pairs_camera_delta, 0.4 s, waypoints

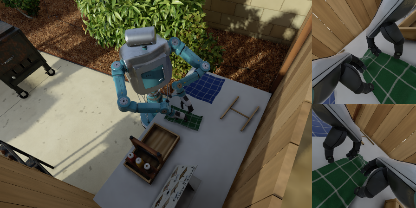R 194 121 1460, 18 46 87, 95 14 -27, 47, tips 15 16 124, 24 78 126, 6 78 126. L 241 47 1503, 6 65 76, -73 -48 48, 47, tips 15 -16 124, 21 -78 125, 4 -78 126. Base. Camera 1330, -15 -57 -81

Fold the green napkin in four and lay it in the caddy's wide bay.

R: position x=+9 y=+21 z=+30 rotation rx=-0.5 ry=-2.4 rz=-3.2 grip=+1 thumb thumb_x=+0 thumb_y=+0 thumb_z=+0 index index_x=+0 index_y=+0 index_z=+0 middle middle_x=+0 middle_y=+0 middle_z=+0 | L: position x=+3 y=+28 z=+27 rotation rx=+0.3 ry=+0.6 rz=+0.8 grip=+1 thumb thumb_x=+0 thumb_y=-1 thumb_z=+0 index index_x=+0 index_y=+0 index_z=+0 middle middle_x=+0 middle_y=+0 middle_z=+0 | base forward=+0 left=+0 turn_left=+0.0
